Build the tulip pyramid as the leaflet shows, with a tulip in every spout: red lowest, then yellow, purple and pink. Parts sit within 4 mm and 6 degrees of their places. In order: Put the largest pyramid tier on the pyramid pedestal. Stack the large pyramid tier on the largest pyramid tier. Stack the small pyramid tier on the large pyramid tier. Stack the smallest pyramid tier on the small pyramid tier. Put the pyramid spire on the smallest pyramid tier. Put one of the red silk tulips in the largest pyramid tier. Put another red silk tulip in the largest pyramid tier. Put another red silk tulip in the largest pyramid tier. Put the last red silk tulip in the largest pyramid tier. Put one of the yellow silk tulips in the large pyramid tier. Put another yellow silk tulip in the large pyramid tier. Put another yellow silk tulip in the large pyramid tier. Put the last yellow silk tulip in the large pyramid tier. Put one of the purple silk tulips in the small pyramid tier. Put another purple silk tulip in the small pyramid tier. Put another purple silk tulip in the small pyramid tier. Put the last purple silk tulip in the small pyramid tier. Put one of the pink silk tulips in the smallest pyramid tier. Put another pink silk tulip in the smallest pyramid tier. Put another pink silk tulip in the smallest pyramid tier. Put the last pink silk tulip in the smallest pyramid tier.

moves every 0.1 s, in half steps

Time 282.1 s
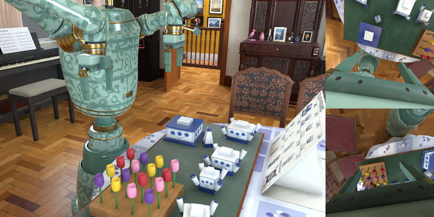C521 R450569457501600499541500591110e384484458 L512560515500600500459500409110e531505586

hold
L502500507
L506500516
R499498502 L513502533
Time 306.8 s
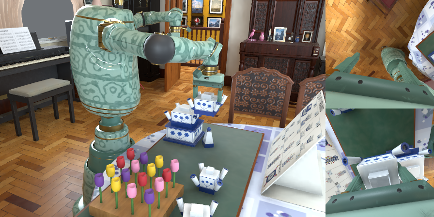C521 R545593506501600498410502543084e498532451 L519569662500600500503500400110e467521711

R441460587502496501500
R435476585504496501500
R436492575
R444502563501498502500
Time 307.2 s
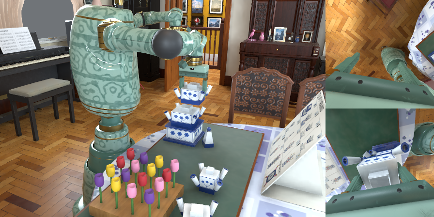C521 R532590523501600499409501542084e504529455 L519569662500600500503500400110e467521711

R457514548
R470520533502498501500
R483520516
R493514504
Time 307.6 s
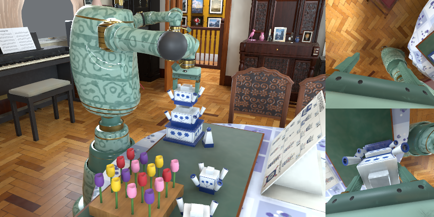C521 R527594529500600500409500541084e508531459 L519569662500600500503500400110e467521711

R498508501
R499504502
hold
hold
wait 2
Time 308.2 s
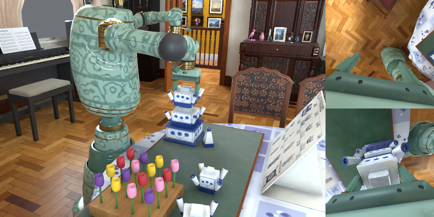C521 R527595529500600500409500540084e508532459 L519569662500600500503500400110e467521711

hold
R499500502500502500500
R501504504498504499500
R503508505
R501508504
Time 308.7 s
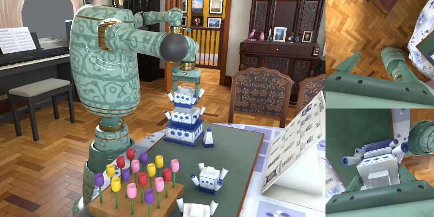C521 R527596529500600499409501542084e509532460 L519569662500600500503500400110e467521711

R499508502
R498508499
R498508499
R500508500
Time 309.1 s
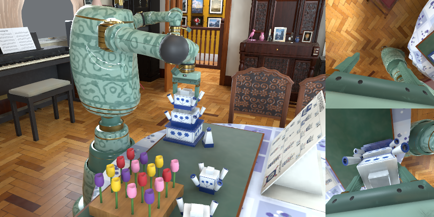C521 R527599530501600499409501542084e509534460 L519569662500600500503500400110e467521711

R500510500
R498510499499500502500
R498508499
R498508499
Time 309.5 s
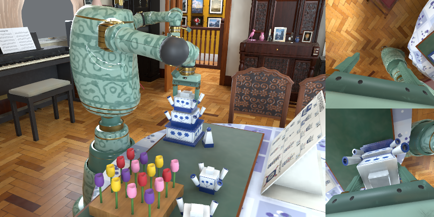C521 R527601530500600499409500542084e509535461 L519569662500600500503500400110e467521711

R498506499
hold
hold
R500498500500500500500
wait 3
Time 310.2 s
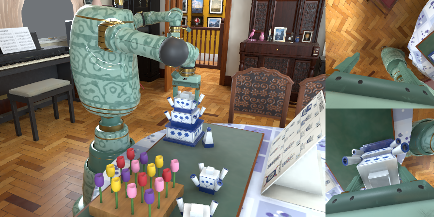C521 R527602530500600500409500542084e509536461 L519569662500600500503500400110e467521711

R500500500500500500516
hold
hold
R498498499
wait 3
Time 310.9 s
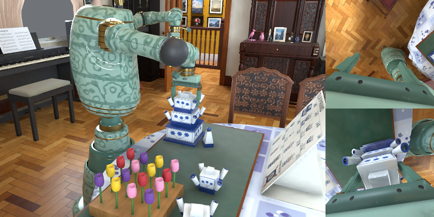C521 R527602530500600500409500542100e509536460 L519569662500600500503500400110e467521711

R498492499
R498480499
R500460500
R500446500
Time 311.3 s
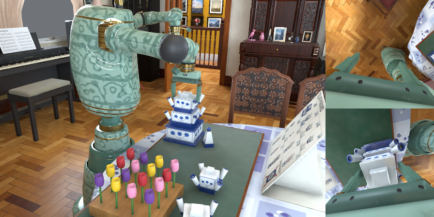C521 R527596530500600500409500542100e509533460 L519569662500600500503500400110e467521711

R500446500
R499454496
R500470477
R500484456
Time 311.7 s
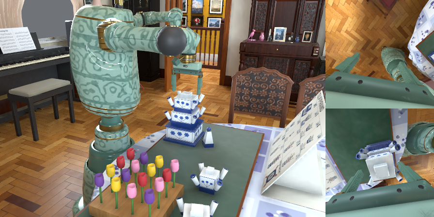C521 R527588527500600500409500542100e507527458 L519569662500600500503500400110e467521711

R501492432
R501496413498500501492
R501500398498498501500
R499502391498496501500
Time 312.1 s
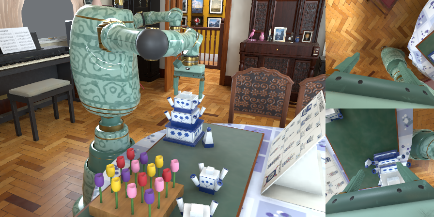C521 R528587507500600499409500541092e493528447 L519569662500600500503500400110e466521711

R498504387497494503500
R497506389495492503500
R497508389495492503500
R497508389495492503500
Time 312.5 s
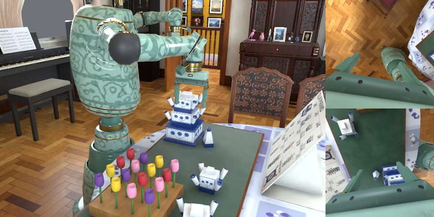C521 R527589484497600497407499536092e475530439 L519569662500600500503500400110e466521711

R495510388494492500500
R493514388494492500500
R493516388493492502500
R495518390493492502500
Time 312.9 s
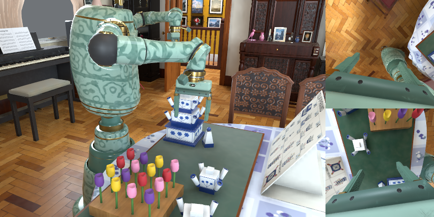C521 R526592460496600493405499530092e462530437 L519569662500600500503500400110e466521711

R495520390493490502500
R495522390494490500500
R497524391492492500500
R497528391492492500500
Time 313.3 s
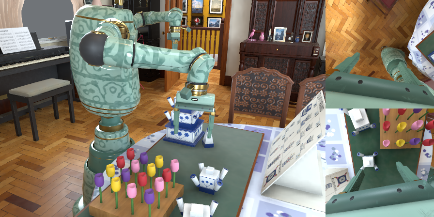C521 R525597437496599489403499524092e456530436 L519569662500600500503500400110e466521711

R497530391492490500500
R499532391490490499500
R500534394489490501500
R502538394492490500500
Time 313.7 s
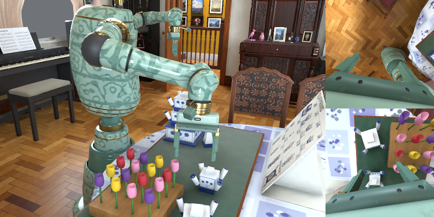C521 R524604414496598483401499517092e457531436 L519569662500600500503500400110e466521711

R501542398492492500500
R501544404
R503542418496498499500
R503540432
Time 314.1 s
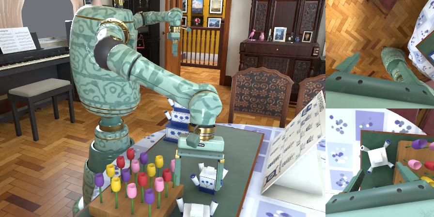C521 R524613395496598480401499514092e465533437 L519569662500600500503500400110e466521711

R502538451e543512509
R503536468
R505526485
R501520496
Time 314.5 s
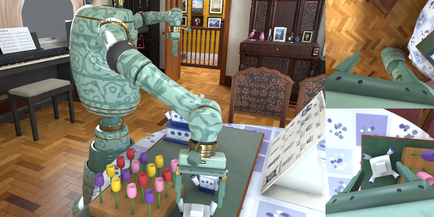C521 R525619389496598480401499514092e473536439 L519569662500600500503500400110e466521711

R500510500
hold
R502502501
hold
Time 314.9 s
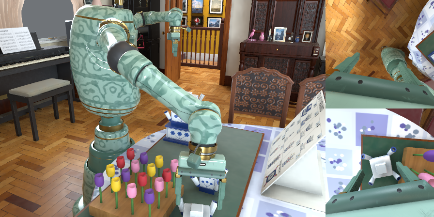C521 R525621389497598479401499514092e474537439 L519569662500600500503500400110e467521711

hold
hold
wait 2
R496508501498500499500
R492518500
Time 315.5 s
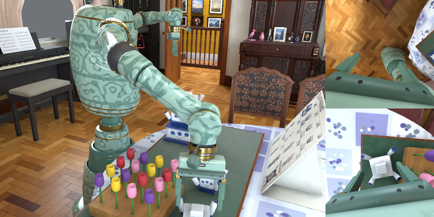C521 R524622389497598478401500514092e474537439 L519569662500600500503500400110e467521711

R492534500
R498548501
R500552500
R500548500
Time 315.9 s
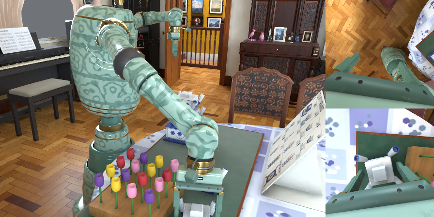C521 R524632389497598479401500514092e477541441 L519569662500600500503500400110e466521711

R498534499
R498520499
R500508500
hold
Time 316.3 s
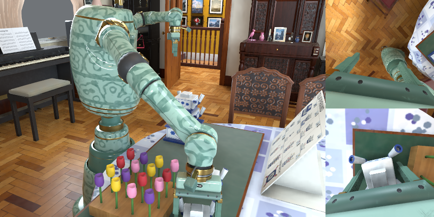C521 R524636389497598478401500514092e480545443 L519569662500600500503500400110e466521711

R500500500
R498500499500500500466
hold
hold
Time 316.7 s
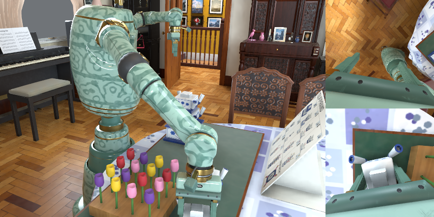C521 R524636389497598478401500514068e480545443 L519569662500600500503500400110e466521711

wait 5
R498496499
hold
hold
hold
R500488500
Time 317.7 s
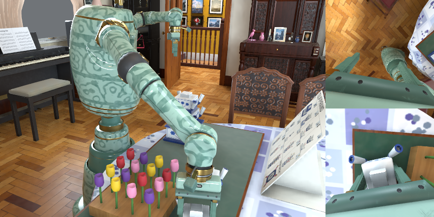C521 R524636388497598478401500514068e480545443 L519569662500600500503500400110e467521711

R499474502
R503452505500498500500
R505430512500494500500
R509416532500488500500
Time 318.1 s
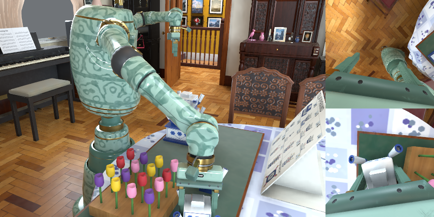C521 R524627390497598478401500512068e474539440 L519569662500600500503500400110e466521711

R516414553502480501500
R521420569504472501500
R523430580504468499500
R522440590504466499500
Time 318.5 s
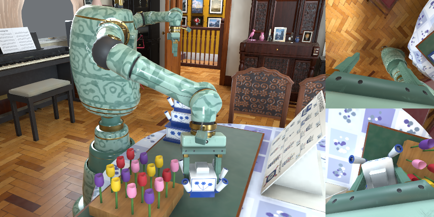C521 R528610403501598479400500493068e463532437 L519569662500600500503500400110e467521711

R519446597504466501500
R516452601504468501500
R511456603504468501500
R508460607502468499500
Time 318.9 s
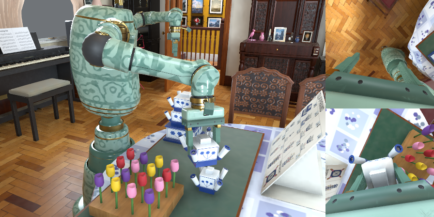C521 R531600424506598481405500470068e457530436 L519569662500600500503500400110e467521711

R506462608502468499500e492502500
R501464609504468501500e500504500
R501466611504470501500
R498468612502470501500
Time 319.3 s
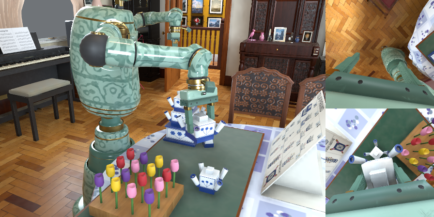C521 R532593446511598484414501450068e456531436 L519569662500600500503500400110e467522711

R496470612500470500500
R496472612502470501500
R496474613502470501500
R496474613502472501500e557494506
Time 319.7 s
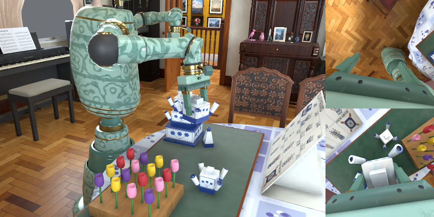C521 R531587469514598486426501432068e463531437 L519569662500600500503500400110e467522711

R496474613500472500500e568488511
R494472613500472500500e578484519
R494474613499472502500e585484523
R494476613499472502500e591482531
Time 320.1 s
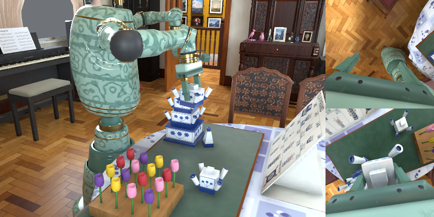C521 R530581493517598489441501419068e478528441 L519569662500600500503500400110e467521711

R494478613500474500500e596478543
R493478610500478500500
R492480606500482500500
R495486596500488500500
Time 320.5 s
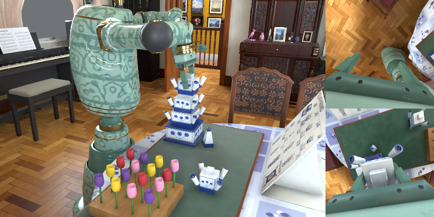C521 R529577516519598490455500411068e499522452 L519569662500600500503500400110e467521711

R495494582502492501500
R494502563
R495508546
R497512526
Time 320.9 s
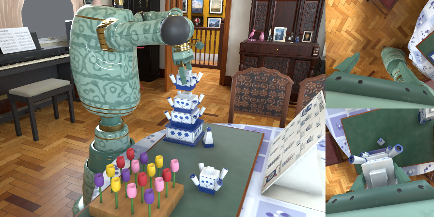C521 R528577530519598491458500409068e511520463 L519569662500600500503500400110e467521711

R499512510
R499508502
R498504499
hold
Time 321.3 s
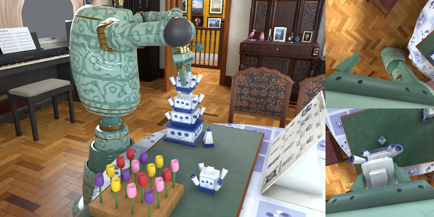C521 R528579531519598491458500409068e512521464 L519569662500600500503500400110e466521711

hold
hold
R501500498
R503504497498502499500
R503506497
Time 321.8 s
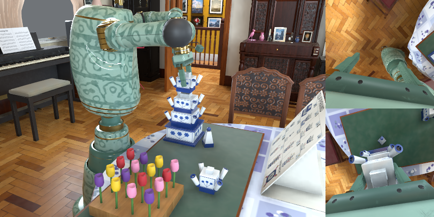C521 R529580531519598491458500409068e512522464 L519569662500600500503500400110e466521711

R502508499
R500508500
R498510499
R498510499
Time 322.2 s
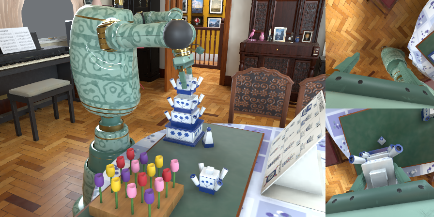C521 R529582530519598490457499410068e512523464 L519569662500600500503500400110e466521711

R500508500
R498508499
R498510499
R498510501
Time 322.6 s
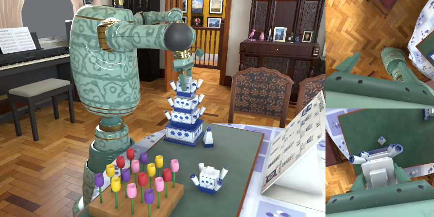C521 R529585530519598490458500409068e512525464 L519569662500600500503500400110e466521711

R498508501
R500506500
hold
hold
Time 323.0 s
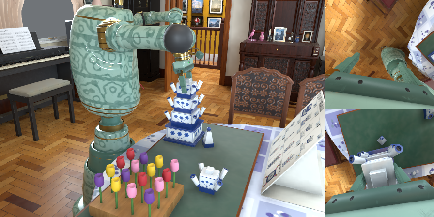C521 R529586531519598491458500409068e512526464 L519569662500600500503500400110e466521711

hold
hold
R498500499500500500516
hold
hold
